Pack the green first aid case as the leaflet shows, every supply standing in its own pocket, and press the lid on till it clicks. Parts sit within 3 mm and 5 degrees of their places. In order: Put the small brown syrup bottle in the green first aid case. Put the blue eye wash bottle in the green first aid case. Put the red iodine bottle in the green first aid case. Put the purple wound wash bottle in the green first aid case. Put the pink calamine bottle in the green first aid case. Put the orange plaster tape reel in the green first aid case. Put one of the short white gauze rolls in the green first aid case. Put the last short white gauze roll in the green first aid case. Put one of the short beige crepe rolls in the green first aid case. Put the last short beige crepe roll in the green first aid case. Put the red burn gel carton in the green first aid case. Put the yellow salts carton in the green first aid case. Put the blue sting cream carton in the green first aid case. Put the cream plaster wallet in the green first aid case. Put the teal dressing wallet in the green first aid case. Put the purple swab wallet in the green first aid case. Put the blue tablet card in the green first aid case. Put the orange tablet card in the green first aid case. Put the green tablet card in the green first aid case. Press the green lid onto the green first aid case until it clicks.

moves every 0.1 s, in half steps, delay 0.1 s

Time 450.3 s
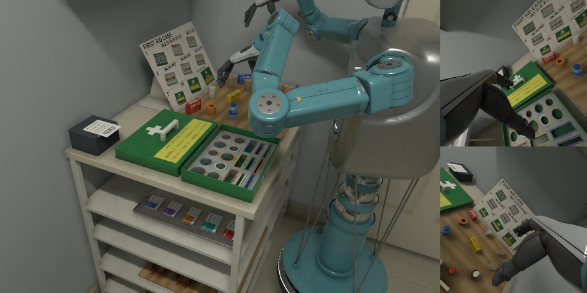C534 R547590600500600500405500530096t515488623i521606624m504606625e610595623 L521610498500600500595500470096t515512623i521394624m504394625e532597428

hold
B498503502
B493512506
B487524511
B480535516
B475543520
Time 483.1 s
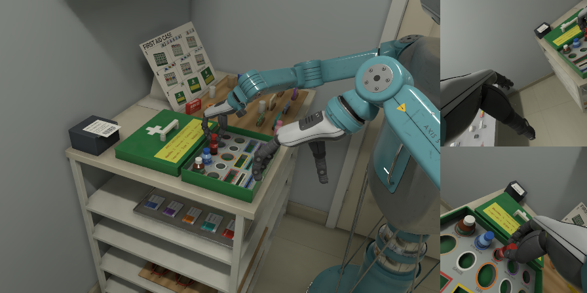C534 R503649485499600499409500542013t515535625i522562625m503563625e581610523 L536599373500600500599500486096t515512623i521394624m504394625e595581313

R501506498502500504500
R501512498
R500516500502500501500
R500520500
R500524500
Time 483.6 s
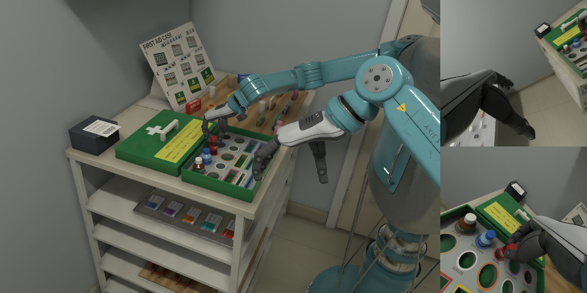C534 R503652485498600501409497542013t515535625i522562625m503563625e581611523 L536599373500600500599500486096t515512623i521394624m504394625e595581313

R500520500
R500512500
hold
hold
R500500500
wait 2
R500502500t499505499i500498500m500497499
Rt500501500i500499500m500499500
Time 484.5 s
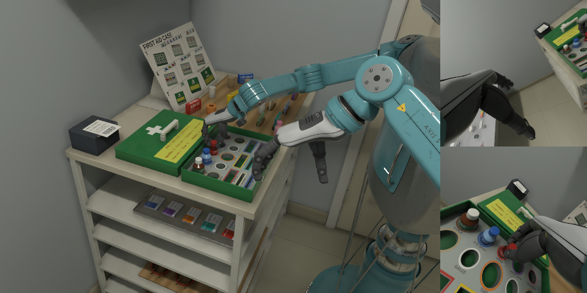C534 R503656485498600501409497542013t515535625i522562625m503563625e582613523 L536599373500600500599500486096t515512623i521394624m504394625e595581313

Rt500499500i500501500m500501500
Rt500499500i500502500m500502500
R500500500t500498500i500503500m500503500
R500494500t500497500i500503500m500503500
R502480501t500490499i500508500m500508500
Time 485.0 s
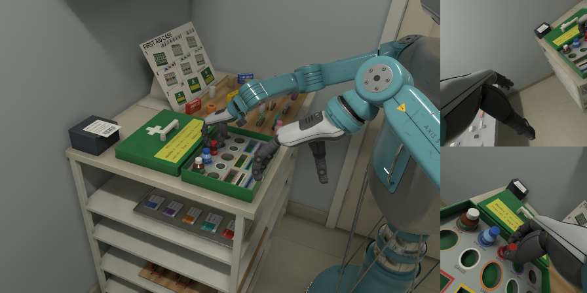C534 R503656485498600501409497542018t515532625i522565626m503566625e582613522 L536599373500600500599500486096t515512623i521394624m504394625e595581313

R505466508t500490499m501507500
R513466525i499504500m501504500
R524474547t500497500m501500500e518488552
R537482572
R544486590
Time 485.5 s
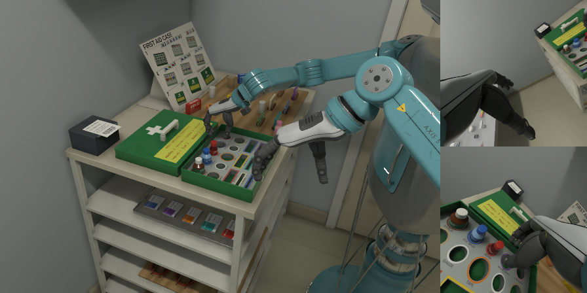C534 R507648494497600501409497542034t515522625i521571626m504572625e585610533 L536599373500600500599500486096t515512623i521394624m504394625e595581313

R550492599
R552494603
R552496603e571486582
R551496605499500497500
R551498605
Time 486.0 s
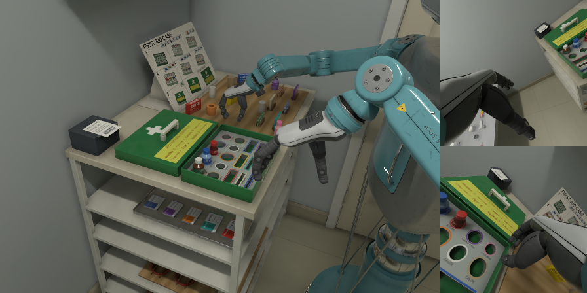C534 R521646521498600501409497541034t515523625i521571626m504571625e603608555 L536599373500600500599500486096t515512623i521394624m504394625e595581313

R552498603
R552498603
R552498603
R552498603
R551496605498500499500
